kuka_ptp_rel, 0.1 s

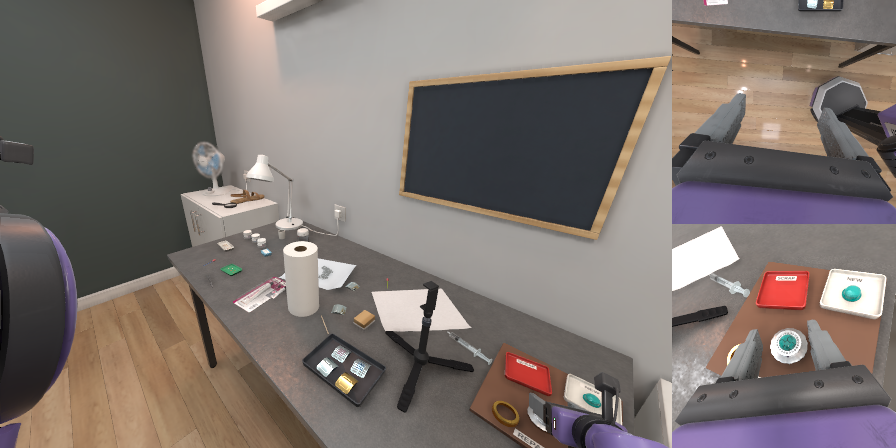R joints 86 76 78 116 -137 -53 -93, 598 -345 70, 81 -6 -58, -7 -100 0, 59. L joints 159 -15 -78 92 94 -131 119, 350 466 436, 32 -21 -92, -62 -78 -3, 94. Torso joints 625. Base. Camera 141 19 629, 91 19 -37, 21 -98 0

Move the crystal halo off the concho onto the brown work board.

R: PTP_REL {A1 -0.39, A2 -0.49, A3 -0.19, A4 -0.73, A5 -0.73, A6 0.53, A7 0.33}
